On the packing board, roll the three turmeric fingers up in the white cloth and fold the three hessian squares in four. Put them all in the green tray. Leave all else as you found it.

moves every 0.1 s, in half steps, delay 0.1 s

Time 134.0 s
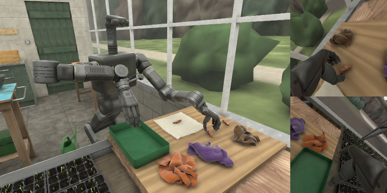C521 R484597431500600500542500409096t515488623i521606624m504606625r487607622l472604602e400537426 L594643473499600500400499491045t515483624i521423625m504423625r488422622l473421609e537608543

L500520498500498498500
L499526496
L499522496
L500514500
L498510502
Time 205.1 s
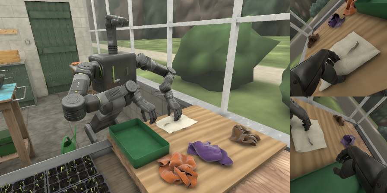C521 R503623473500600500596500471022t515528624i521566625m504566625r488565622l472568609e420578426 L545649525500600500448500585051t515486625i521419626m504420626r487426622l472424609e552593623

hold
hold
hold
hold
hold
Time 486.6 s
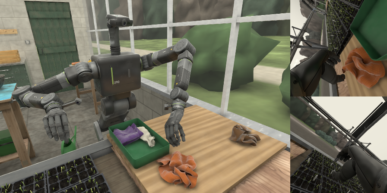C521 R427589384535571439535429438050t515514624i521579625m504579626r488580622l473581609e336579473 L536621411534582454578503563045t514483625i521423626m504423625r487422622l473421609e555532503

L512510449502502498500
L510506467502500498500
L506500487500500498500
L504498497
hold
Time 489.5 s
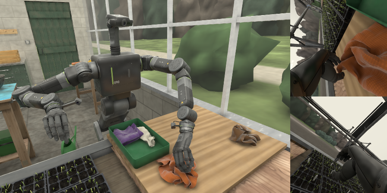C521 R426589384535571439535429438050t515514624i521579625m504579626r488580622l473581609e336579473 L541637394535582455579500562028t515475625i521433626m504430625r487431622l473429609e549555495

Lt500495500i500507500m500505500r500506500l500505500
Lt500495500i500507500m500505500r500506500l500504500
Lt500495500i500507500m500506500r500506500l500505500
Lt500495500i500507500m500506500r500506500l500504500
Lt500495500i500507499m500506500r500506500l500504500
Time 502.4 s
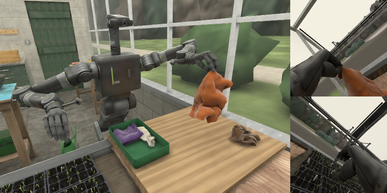C521 R426589384535571439535429439050t515514624i521579625m504579626r488580622l473581609e336579473 L580549452547560435475579556000t514460625i521447626m503450625r487453621l473451609e582533571

hold
hold
hold
L499500496 B500500501
L498500492500502500500 B499500503
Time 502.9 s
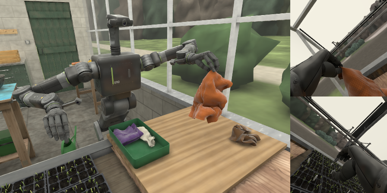C521 R427589384535571439535429439050t515514624i521579625m504579626r488580622l473581609e336579473 L580549452547560435475579556000t514460625i521447626m503450625r487453621l473451609e582533570

L498498488 B498499505
L498498488500502500500 B498499506
L495498485500504500500 B497499507
L494500481 B497499509
L494500479500504500500 B496499510
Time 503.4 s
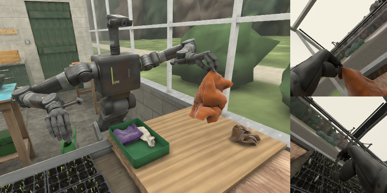C521 R429589384537571440537429439050t515514624i521579625m504579626r488580622l473581609e337579471 L580549452547560435476579556000t514460625i521447626m503450625r487453621l473451609e580532571

L495498474500506500500e496486478 B496499511
L493498473500506500500e495484476 B496498512
L490498469500506500500e499492474 B495498514
L489500465500506500500e500498469 B494498515
L489498465500506500500e498494468 B494498516
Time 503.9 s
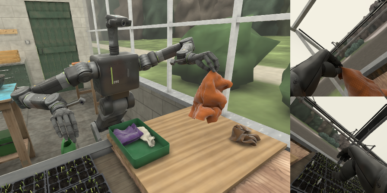C521 R435589385540571442540429441050t515514624i521579625m504579626r488580622l473581609e338579467 L580549452546561435476579557000t514460625i521447626m503450625r487453621l473451609e576530572

L489498463500506500500e497492466 B494498517
L488498460498508500500e497492464 B494498518
L488498458498508500500 B493498519
L487500456500508500500 B493498520
L485498456500508500500 B493497521
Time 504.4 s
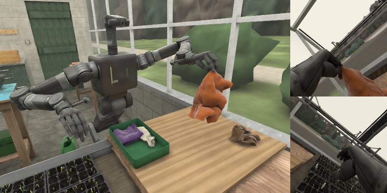C521 R443589387544571445544429444050t515514624i521579625m504579626r488580622l473581609e341579461 L580549451547560435476579556000t514460625i521447626m503450625r487453621l473451609e570528573

L485498454500510500500 B492497521
L484500450500510500500 B492497522
L485498452500510500500e494496456 B492498522
L486498450498510500500e494496456 B492497523
L484498450498510500500 B492497523
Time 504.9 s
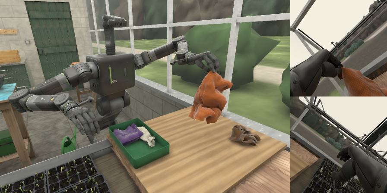C521 R452589389548571448548429448050t515514624i521579625m504579626r488580622l473581609e344579455 L580549451546561435476579557000t514460625i521447626m503450625r487453621l473451609e563527574

L484498450500508500500 B491497524
L484498448500510500500 B491497524
L482496449500510500500 B491497524
L481498447500510500500e490498451 B491497525
L482498449498510500500 B491497525
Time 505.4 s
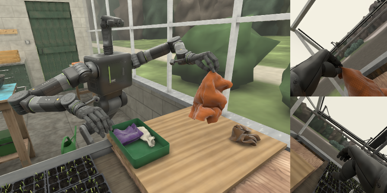C521 R462589393553571453553429453050t515514624i521579625m504579626r488580622l473581609e348579448 L579549451546561436476579557000t514460625i521447626m503450625r487453621l473451609e554528574

L484498448498510500500 B492497524
L484500448500510500500 B492497524
L484498448500510500500 B491497524
L482498450498510500500 B491497524
L481496453498510500500e489504455 B492497523
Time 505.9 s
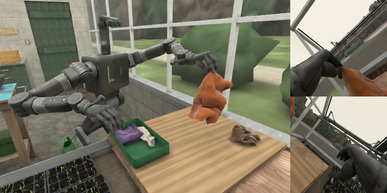C521 R472589397557571458557429458050t515514624i521579625m504579626r488580622l473581609e353579442 L579549451546561435476579557000t514460625i521447626m503450625r487453621l473451609e546530574

L485498452500510500500 B492497523
L485496452500508498500 B492497522
L485498456500508500500 B492498521
L486496458498508500500 B493498520
L486496460498508500500 B493498520
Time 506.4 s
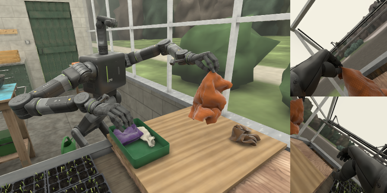C521 R480589402560571463560429463050t515514624i521579625m504579626r488580622l473581609e358579437 L579549450546561435476579557000t514460625i521447626m503450625r487453621l473451609e537532573

L486500460500508500500 B493497519
L484496462500508500500 B494497518
L485498464500506500500 B494498517
L488498468500506498500 B494498516
L491498473498506498500 B495498515
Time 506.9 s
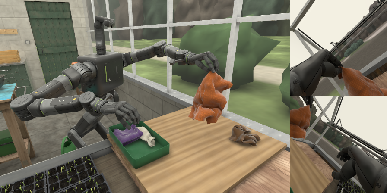C521 R487589407563571467563430467050t515514624i521579625m504579626r488580622l473581609e363579433 L579549450546561435476579557000t514460625i521447626m503450625r487453621l473451609e529535571

L491496475498506500500 B495499513
L491498475 B496499512
L492496479500504500500 B496499511
L492496481 B496499510
L493498483500504500500 B497499508
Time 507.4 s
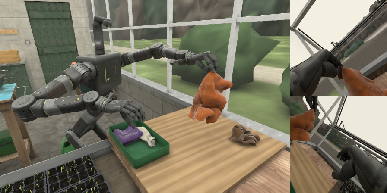C521 R491589410564571470564429470050t515514624i521579625m504579626r488580622l473581609e366579431 L579549451546561435476579557000t514460625i521447626m503450625r487453621l473451609e523537569

L491496487 B498499507
L496496491 B498499506
L497498494500502500500 B498499505
L498498498
L496496501 B500500501
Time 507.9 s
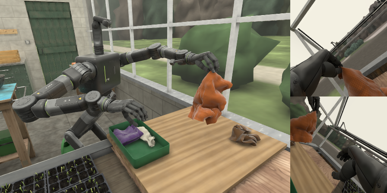C521 R493589412565571472565429471050t515514624i521579625m504579626r488580622l473581609e367579430 L579549450546561435476578557000t514460625i521447626m503450625r487453621l473451609e521538568

hold
hold
hold
hold
hold
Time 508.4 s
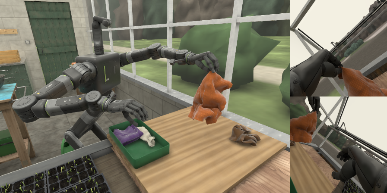C521 R493589412565571472565429471050t515514624i521579625m504579626r488580622l473581609e367579430 L579549450546561435476579557000t514460625i521447626m503450625r487453621l473451609e521537568

hold
hold
hold
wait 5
R502498510506500499500 L498494509500494502500
R503500518512500498500 L497492515500488502500
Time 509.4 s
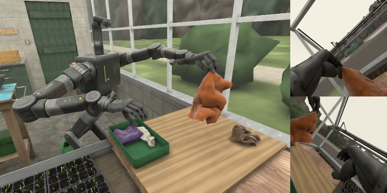C521 R493589412565571472565430471050t515514624i521579625m504579626r488580622l473581609e368579429 L579549451546561436475578557000t514460625i521447626m503450625r487453621l473451609e520536568

R507500523518500497500 L494490522499482504500
R508502529522500496500 L495488525499476506500
R510502533524500495500 L495486527501472506500
R508504533526502495500 L493488528501472506500
R508504533526502495500 L493488528501474506500
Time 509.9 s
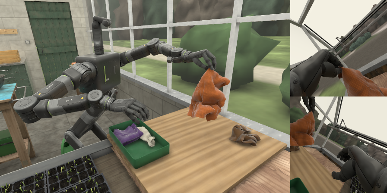C521 R495590419567573486562434458050t515514624i521579625m504579626r488580622l473581609e370580429 L578547456555563446461577550000t514460625i521447626m503450625r487453621l473451609e518527570

R510504533526500495500 L495486527499474506500
R510504533526500495500 L495488527499472504500e482472491
R510504533526500495500 L495488527501472506500
R510504533524500495500e510510498 L495486527501474506500
R510504533524500495500e510514500 L495488527501474506500
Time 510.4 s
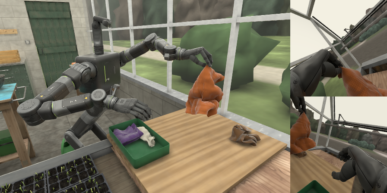C521 R498592428570571503559444442050t515514624i521579625m504579626r488580622l473581609e373584428 L578544464563567461445575538000t514460625i521447626m503450625r487453621l473451609e514520569

R510504533526502495500e511520504 L495488527501472506500e487496486
R510504533526502495500 L495488527499472506500e495504485
R510504533523502493500 L495490527499474506500e499510486
R510506533523504491500 L497490527499474504500e502516487
R513508536520510490500 L497492527497474505500e503520485
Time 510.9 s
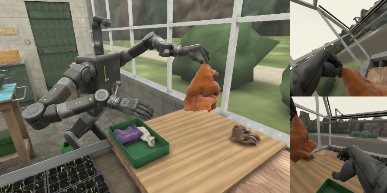C521 R501594437574565518555456429050t515514624i521579625m504579626r488580622l473581609e377593431 L577542471567570477433571522000t514460625i521447626m503450625r487453621l473451609e513521566

R514508540516514489500 L495492527494476503500e504518487
R514508542514516487500 L496492529494476503500e504520487
R514510542516518487500 L498492529493476503500e501518484
R514510542516518487500 L497494527493476503500e501522484
R514508540514518487500 L495494527494476503500e501522484
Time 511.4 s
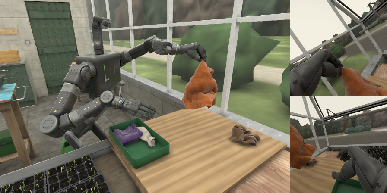C521 R505596447584553516539463416050t515514624i521579625m504579626r488580622l473581609e387616445 L576540479569572489428569502000t514460625i521447626m503450625r487453621l473451609e515526564

R514510540514518487500 L495496527494476503500e499522486
R514510542515518485500 L495494527493476503500e497518484
R516510542515518485500 L496496529493476503500
R516510540514518487500 L496494529494476503500
R514510542516518487500 L495496527494474503500
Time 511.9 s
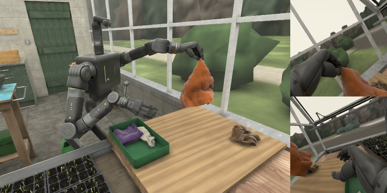C521 R510599457592539507520472406050t515514624i521579625m504579626r488580622l473581609e397633469 L575540486567574500427566482000t514460625i521447626m503450625r487453621l473451609e514530560

R514510542516518487500e530530592 L497494527493476503500
R516510542516520487500e529520574 L498494529493476503500
R516510540516518487500e527512554 L498494529494476503500
R514508540514518487500e527508544 L495496527494476503500
R514508542514518487500e528506539 L495496527493476503500
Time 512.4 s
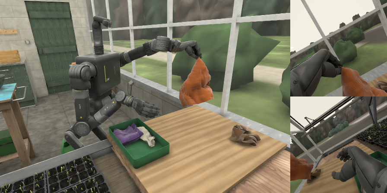C521 R514602467596527496500486401050t515514624i521579625m504579626r488580622l473581609e405638489 L574539494564576511432562461000t514460625i521447626m503450625r487453621l473451609e511530555

R516508542516518487500e529502535 L498494529493476503500
R516510540516518487500e530500529 L498494529494476503500
R512506532510514490500e526500517 L496496521496482501500
R506502521507508495500e518500507 L497496515496488501500
R502500510
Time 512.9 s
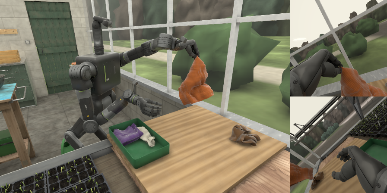C521 R518604476597518484484499401050t515514624i521579625m504579626r488580622l473581609e412638495 L573539500559579519440558445000t514460625i521447626m503450625r487453621l473451609e508530552

hold
hold
hold
hold
hold
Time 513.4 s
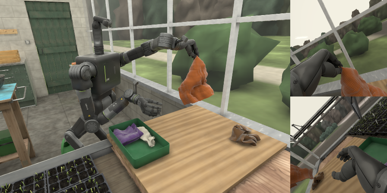C521 R518604477597518483483500401050t515514624i521579625m504579626r488580622l473581609e412638495 L573538501558579519440557444000t514460625i521447626m503450625r487453621l473451609e508530552

R498498502
R497498505 L497496505
hold
hold
hold
